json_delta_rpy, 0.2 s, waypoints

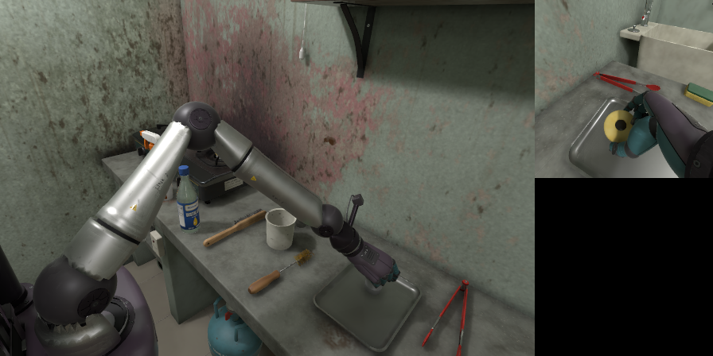R 678 -196 72, 48 12 -87, 24 -97 0, 41, tips 15 8 124, 15 83 125, 6 44 73, -10 40 65, -21 40 58. Base. Camera 94 -452 636, 55 69 -47, 79 -61 3

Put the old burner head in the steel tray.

{"arm": {"position": {"x": -0.1, "y": 0.1, "z": 0.7}, "grip": 0.27, "thumb": {"thumb_x": 1.1, "thumb_y": 10.6, "thumb_z": 0.0}, "index": {"index_x": 1.1, "index_y": -11.3, "index_z": -0.1}, "middle": {"middle_x": 0.0, "middle_y": 0.0, "middle_z": -3.0}, "ring": {"ring_x": 0.0, "ring_y": -0.2, "ring_z": -2.8}, "little": {"little_x": 0.1, "little_y": 0.0, "little_z": -2.5}}, "base": {"forward": 0.0, "left": 0.1, "turn_left": 0.0}}
